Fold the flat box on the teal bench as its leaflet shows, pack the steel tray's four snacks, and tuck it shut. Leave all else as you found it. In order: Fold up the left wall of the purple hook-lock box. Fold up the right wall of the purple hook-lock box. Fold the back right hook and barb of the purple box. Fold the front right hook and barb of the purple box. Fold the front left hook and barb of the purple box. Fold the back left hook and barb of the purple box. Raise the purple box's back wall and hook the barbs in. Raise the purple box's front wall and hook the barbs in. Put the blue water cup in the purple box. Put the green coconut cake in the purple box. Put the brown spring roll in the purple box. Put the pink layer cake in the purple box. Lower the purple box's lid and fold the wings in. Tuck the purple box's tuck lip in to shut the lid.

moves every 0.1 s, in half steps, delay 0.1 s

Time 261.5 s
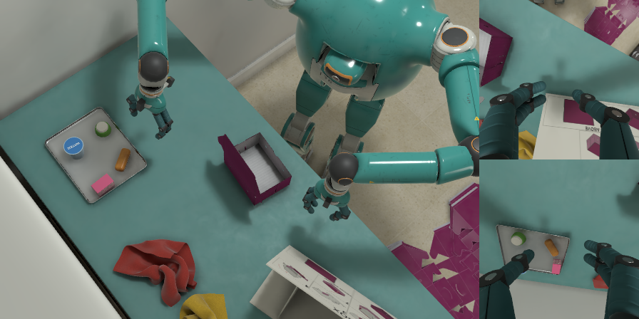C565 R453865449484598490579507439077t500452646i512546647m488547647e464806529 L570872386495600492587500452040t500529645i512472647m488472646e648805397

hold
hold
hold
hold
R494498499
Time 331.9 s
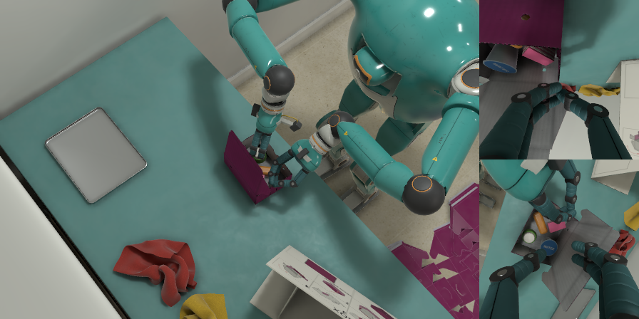C565 R528861429487596475469472409038t500472646i512527647m488527647e515819513 L541878410434563459555502416000t500505645i512496646m488496646e617815377

R486506526511462509500t500505499i500496499m500496499e494490519 L499486490507514470500t500511501i500489501m500489501
R486506526510462508500t500501500i500499500m500499500e494488519 L497488489508516473500t500505501i500495501m500495501
R486506526511464506500t500504499i500497499m500497499 L497490489506516472500t500507500i500493500m500493500
R487508527512464507500t500499500i500501500m500501500 L498492487506514472500t500503500i500496500m500497500
R487508525511464509500t500503500i500498500m500497500 L498490487506514472500t500504500i500495500m500496500
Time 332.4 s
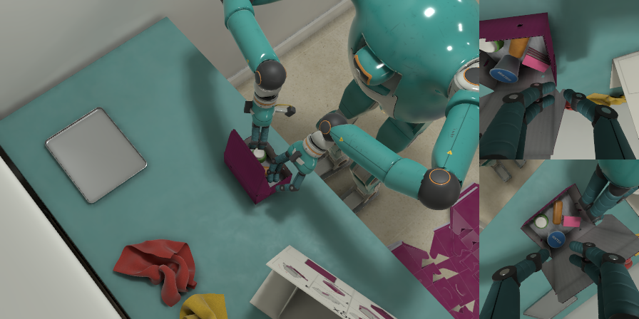C565 R525863437489598481505481402029t500477645i512523646m488523646e513817519 L541876408450581471543494410014t500516646i512485646m488485647e622804376

R485510524510462508500t500500501i500499501m500499501 L498490487506516472500t500504500i500496500m500496500
R485510524510462508500t500503500i500498500m500498500 L497490489506516472500
R486510522510464508500t500500501i500499500 L497492489506516472500t500503500i500497500m500497500
R483512518509464509500i500499500 L497492489506516472500
R481514517508462511500t500499500 L497492489506514473500e479492513
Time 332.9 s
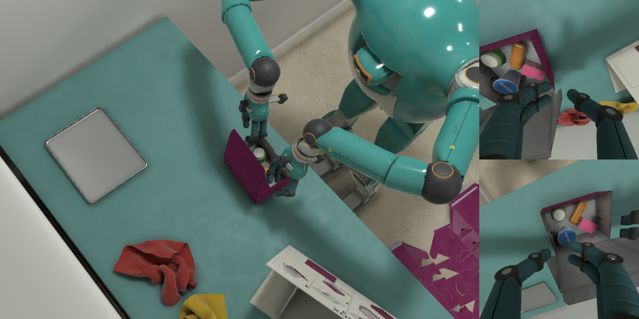C565 R521865443488598486539492408026t500478646i512522646m488521646e512817523 L541873405469594482527491404024t500521646i512480646m488480647e621799377

R481516514508462511500 L498496495503508481500e485492510
R479518513507464513500 L498498499
R478518511505464512500
R479520509505464512500
R478518506503468511500
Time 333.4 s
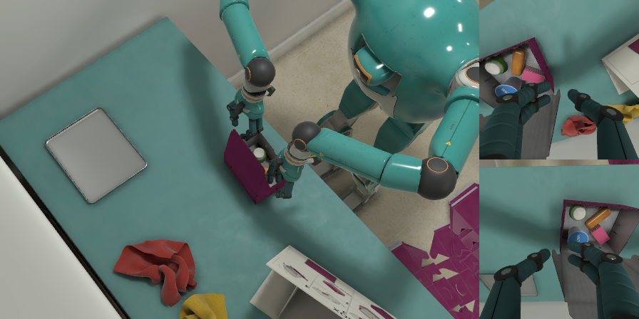C565 R515870447483598488569503427026t500478645i512521646m488521646e511818526 L541872404479597486521490403026t500522646i512479647m488479647e618798379

R482514504501472510500
R486510504501480507500
R494506503503488504500
R497504501501494503500
hold
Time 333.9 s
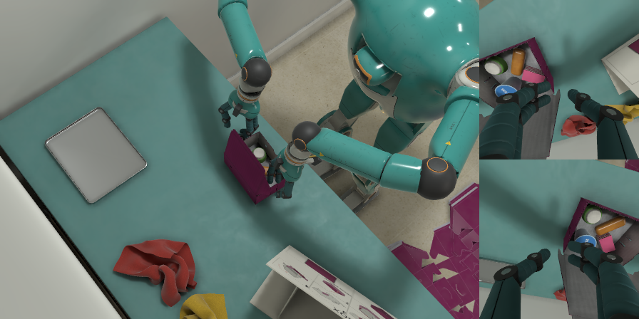C565 R512873448479597486581509442026t500478645i512521646m488521646e510819529 L541873404479597486521490403026t500522646i512479647m488479647e618798379

hold
hold
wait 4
R500504479495508502500t500502500i500499500e502498483 L480506507499490506500t500499500i500501500
R498508458491518504500t500506498i500496499m500496499 L460510515500480512500t500497500i500503500m500502500
R500510466489526503500t500501500i500499500m500499500 L467510514502474513500t500495499i500503499m500504499
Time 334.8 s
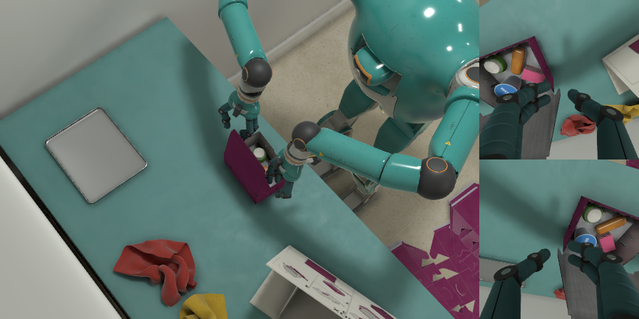C565 R512873446478596485580509441026t500478645i512521646m488521646e511819528 L539873405477596485524490403025t500522646i512479647m488479647e617798380

R502506483488528500500t500505498i500496499m500496499 L485506510503472511500t500497500i500503500m500504500
R509504496487528499500t500509497i500493498m500493498 L499504511504472514500t500496500i500504500m500505500
R514504499487526502500i500493498m500493498 L504504514502474513500t500495500m500505500
R509504500489520503500t500510497i500492498m500492498 L504504509501480510500i500504500
R504502500493514501500t500505498i500496499m500497499 L503502504502486508500t500498500i500501500m500501500
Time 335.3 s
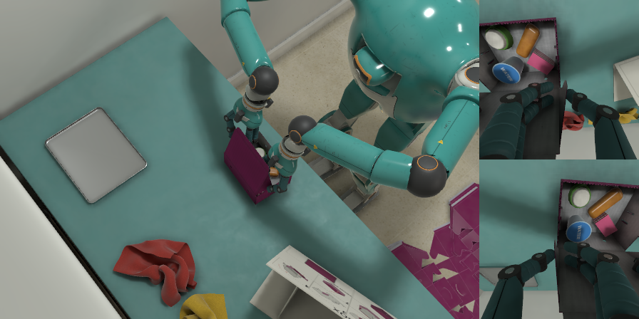C565 R513875441471594481563503422010t500487642i512514644m488514644e511822525 L535875408471594481548497412014t500516646i512484646m488485647e613800381

R502500501494512499500t500504498i500497499m500497499 L502502501503488506500t500495497i500503498m500503498e502494501
R502500501496512500500t500501500i500501500m500500501 L502500501502488505500t500492496i500505498m500506498
R500500500496512500500t500501500i500499500m500499500 L502500501502488505500t500488494i500509496m500509496
R502502501496512500500t500502499i500498499m500498499 L500500500503490504500t500489495i500508497m500508497
R500500500496508500500t500507498i500494499m500494498 L500500500503492504500t500491497i500507498m500507498
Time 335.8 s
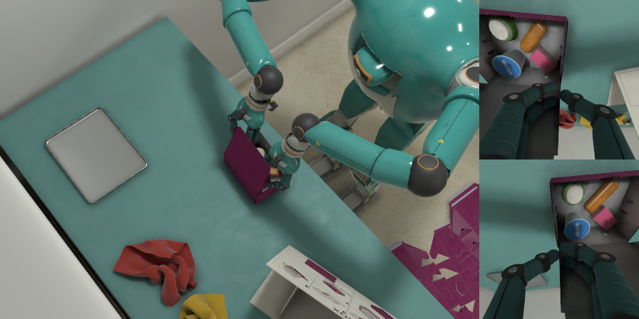C565 R513875441468592479553499415001t500492641i512510643m488510644e511823525 L536875408468592479559502419000t500508642i512490644m488492644e614799381

R500500500498506499500 L500500500501494503500m500507498
R500500500498504499500i500495499m500495499 L500500500502496501500m500508497
R502502501497504501500t500506498i500495499m500494499 L499502502501496503500t500492497i500507498m500509497
R505506503490506510500i500494498m500493498 L504506505493494512500t500491496
R509512505482506520500t500507497 L510512508487494523500
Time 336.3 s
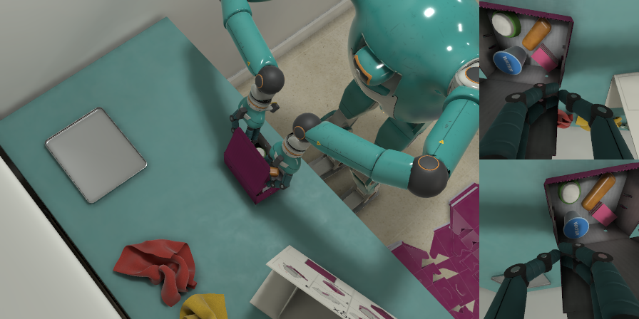C565 R514875441467592478548496412000t500494641i512507644m488508644e511823526 L535875409467592478563504422000t500506643i512492644m488493645e614799381

R511514509479506525500t500508497i500494498m500492498 L512514507485494528500t500490495i500508497m500509496
R511516509478506527500 L512514507484494530500
R510516508480504528500m500491497 L512516507482496529500
R510516508481502526500t500509496i500494498m500490496 L511516506482498529500
R508514507485500524500 L509512505485500524500
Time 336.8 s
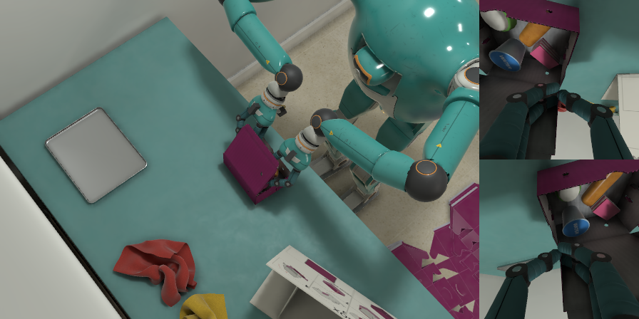C565 R516878443447577464546490411000t500495642i512506644m488508645e511829528 L538878410447577464565509424000t500506643i512493644m488493645e614803380

R504512505489500519500 L506510506489502517500
R503508504492500514500m500489495 L504508502491502513500
R503506504494500511500 L504506502492500510500e490508506
R504506502496500507500e501502498 L502504501494500506500
R502504501497500505500 L502502501495500504500m500511495
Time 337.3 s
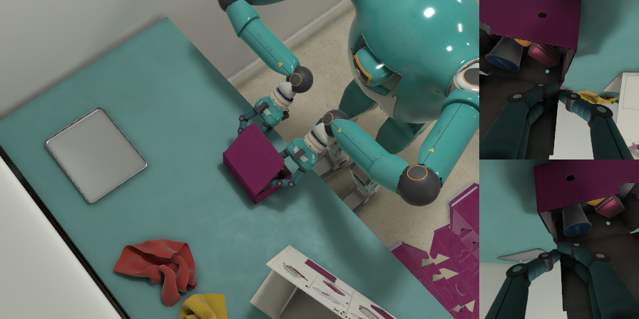C565 R518880444436564457548489413000t500495643i512505644m488508645e512834529 L539880411436564457562511423000t500506643i512493644m488492645e613809380

hold
hold
hold
hold
hold
R499504502498498508500 L500504500493502505500
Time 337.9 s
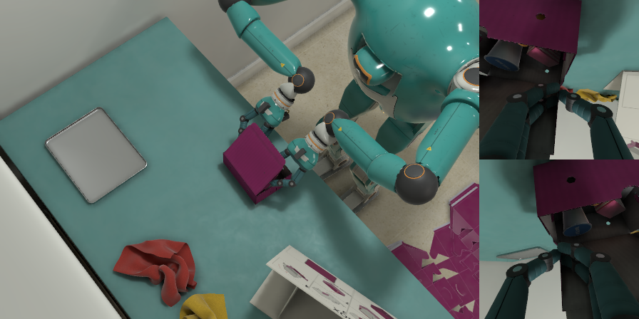C565 R518881444435562456548489413000t500495643i512505644m488508645e512834528 L539881411435562456562511422000t500506643i512493644m488492645e612809381

R499508502496494516500t500507496i500496499m500492496 L501508498487502511500
R500510504498494517500t500503499i500499500m500497499 L503508499489504508500
R502506505500494512500t500499500i500501500m500501500 L503502499493504501500
R504504505504496509500t500498500i500502500m500502500 L501500498495504497500
R506504506505496507500t500500499i500500499m500499500 L500500500495502497500
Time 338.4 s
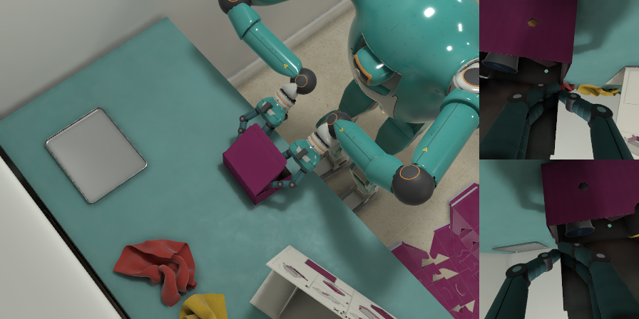C565 R518882445431554452553494416000t500494643i512506644m488510646e512835529 L540882411431555454559507420000t500506643i512493644m488492645e611812381

R509500509t500499500i500501500m500500499
R510494515t500494501i500506501m500505500
R526482523t500490502i500508502m500508500
R542470532t500491502i500508502m500508501
R551464535m500503501
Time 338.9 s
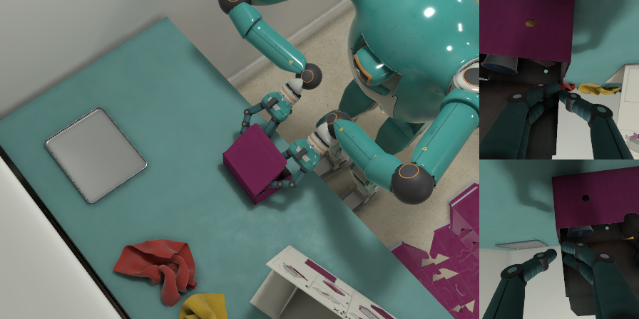C565 R523880449430553452555497416011t500486644i512512645m488516646e512835529 L540882411431555453559505419000t500506643i512493644m488493645e610811382

R547466535t500497501i500503501e501492482
R526476535502508501500i500502501e501494487
R501486539503516499500t500498500i500502500m500501500e501500498
R472492546504524493500i500502500m500501500e495496522
R454494550505528487500t500498500i500503500m500502500e490490543
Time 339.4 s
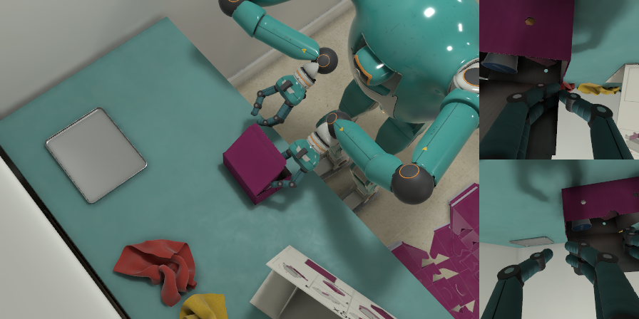C565 R529873459427554458548497413019t500481645i512517646m488518647e512834527 L540882411431555453559505419000t500506643i512493644m488493645e610811382

R457486536505524478500
R469476519505518471500t500497500i500503500m500503500
R478474506504512468500
R482470499502508467500t500496500i500503500m500503500
R486468497501508464500
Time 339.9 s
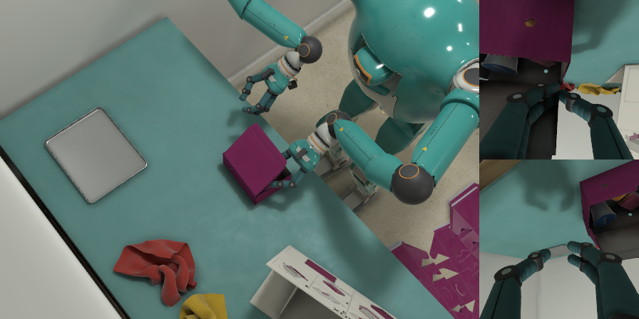C565 R520869466436572473530492405026t500478645i512521646m488521647e510829538 L540882411431555453559505419000t500506643i512493644m488493645e610811382

R488468493501508464500t500497500i500503500m500503500
R491472488500510466500
R492474482498512467500t500497500i500503500m500503500
R497476473497514469500t500498500
R502478462496518470500t500498500i500502500m500502500
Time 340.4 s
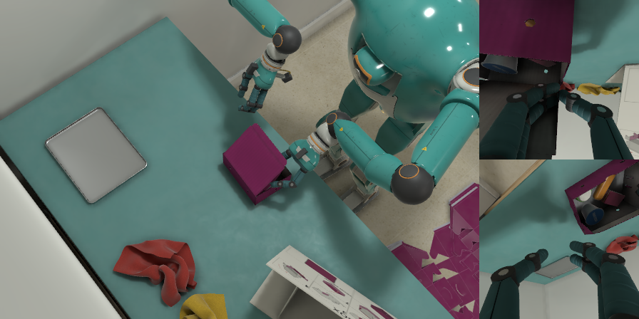C565 R518861463460589478517483403034t500474645i512525646m488525647e510824542 L540882411431555453559505419000t500506643i512493644m488493645e610811382

R511484447494522474500
R518488434490524476500i500502500m500501500
R521492429488526480500i500501500m500501500
R522490427489528483500t500499500i500501500m500501500
R523492426490528481500
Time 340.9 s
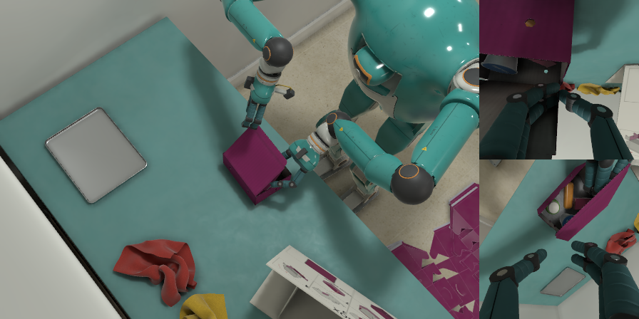C565 R522858447475594477490474404037t500472645i512527647m488527647e511825529 L540882411431555453559505419000t500506643i512493644m488493645e610811382

R523492426488528480500t500499500i500501500m500501500e518500439
R523494426488528480500
R522496430489526483500
R524508456492518489500
R523516483494510494500
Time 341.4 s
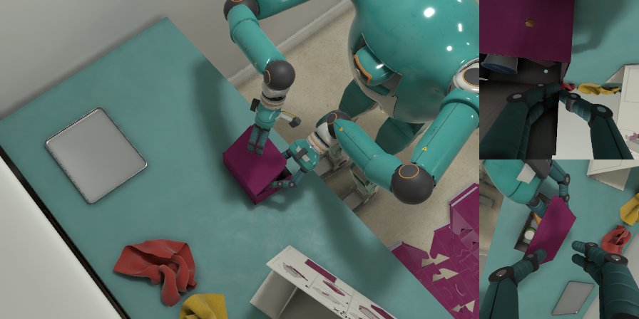C565 R528857428486595473462470413039t500471645i512527647m488527647e516825511 L540882411431555453559505419000t500506643i512493644m488493645e610811382

R516516500 L500500500
R509510500498502499500
R504504500
hold
R500502500
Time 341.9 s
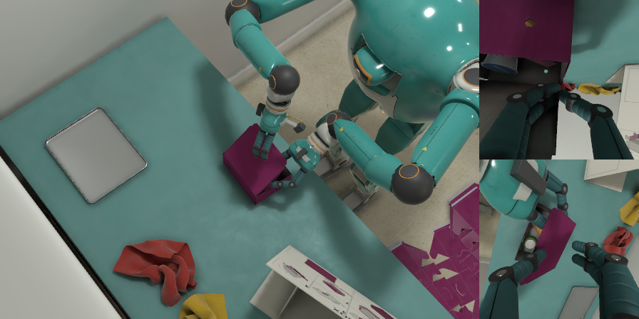C565 R531859427486595472459469415039t500471645i512528647m488527647e517828510 L540882411431555453559505419000t500506643i512493644m488493645e610811382

hold
hold
hold
R502500501 L502502501498502499500t500495498i500503499m500505498
R502502501 L503504504497502501500t500501500i500501500m500501500
R504504502 L503504504496500503500t500501500i500499500m500499500
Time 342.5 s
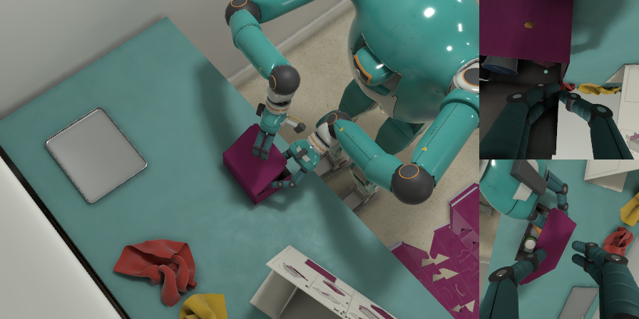C565 R532860427486595472459469414039t500471645i512528647m488527647e517828510 L540882411431555453558504419000t500507643i512493645m488493645e610811382

R504504502 L504504505496500503500
L509500505t500500499i500498500m500499500
R500502500 L518494508t500502500i500497500m500497500
L532482517t500508501i500494501m500492500
L544470529t500509501i500493501
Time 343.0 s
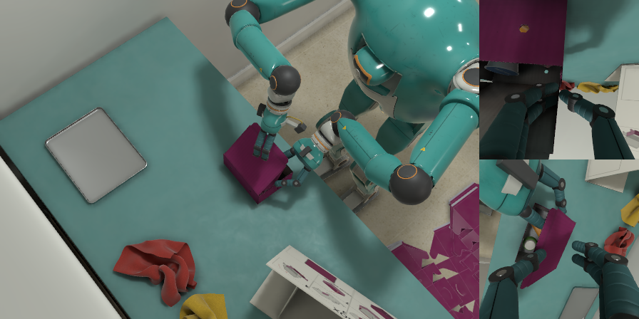C565 R532860427486595472459469414039t500471645i512528647m488527647e517829510 L543882413430553452558503418003t500509643i512490645m488490646e610812382

L550466534t500507501m500494501e494480506
L549466531t500504501i500496501
L543476512498492499500
L536486488500484500500t500501501
R500500500 L528492470502482496500
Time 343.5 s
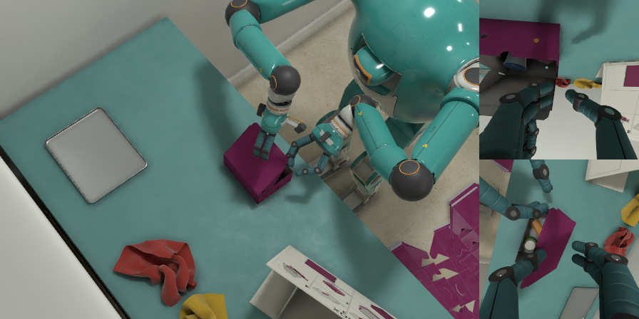C565 R532860427486595472459469414039t500471645i512528647m488527647e517829510 L555874419432553450561503421018t500518645i512483646m488483646e609809383

L522496460506480494500t500501500i500499500m500499500
L520498456507480492500
R502502501 L517500457508484493500
R510514508497500501500 L501502464516498493500e554478473
R517530514495500502500 L484504471523512495500e573472467
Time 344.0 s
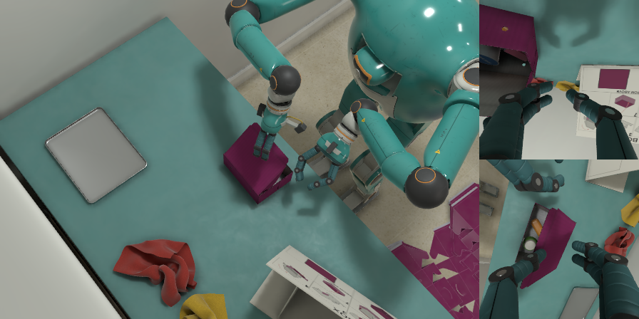C565 R532861427486595472459468415039t500471645i512528647m488527647e517829510 L561873408443560444572504431020t500519645i512482646m488482646e617807378

R521538516492500502500 L478504474528520495500
R519538515491500504500 L477504476528524495500
R517540514493500505500t500499500 L476504473529524493500
R514540512494500503500 L476504473531522494500
R511540509495500502500 L475504475530522496500
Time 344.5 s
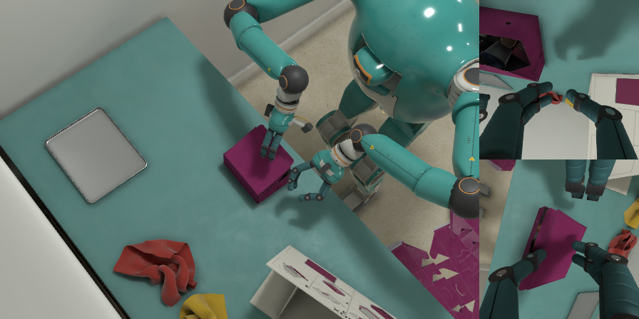C565 R537871431483592465460461417039t500471645i512528647m488527647e516836515 L555875401439574472559519422020t500519645i512482646m488482646e637802370

R508540507496500503500 L475506475530522496500
R506538506496500503500 L475506475531522494500
R505534503 L475504475531522494500
R505518503 L474504477528522495500
R505500503 L470506476527520497500e492514498
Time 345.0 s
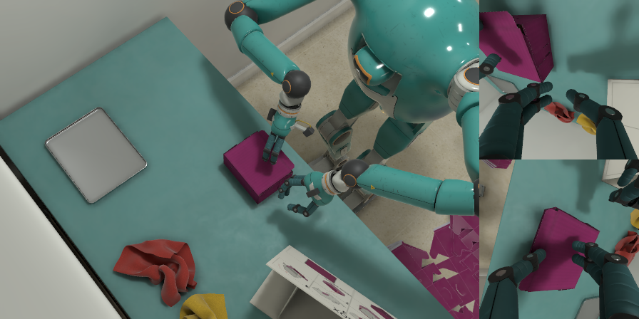C565 R539880433482591462461458418040t500471645i512528647m488527647e517843519 L548876395441581505545538419020t500519645i512482646m488482646e647799369

L460508481527520497500e480536496
L453510486528522495500
L433510502523520496500
L413516521517514498500
L405518537
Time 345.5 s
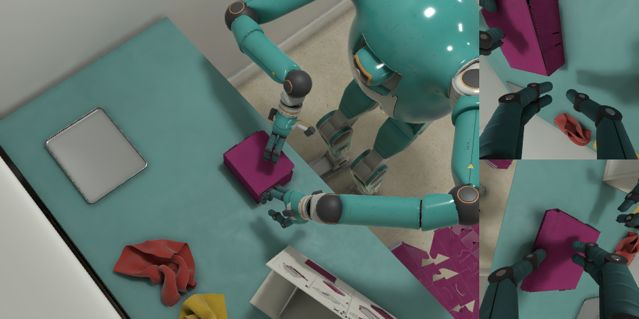C565 R540880433482591462461458418040t500471645i512528647m488527647e517843519 L534879393448578533533555423020t500519645i512482646m488482646e638808368

L410522544503502499500e407526536
L429524546e424516534
L450528545e446514527
L467532543e461514522
L475528541
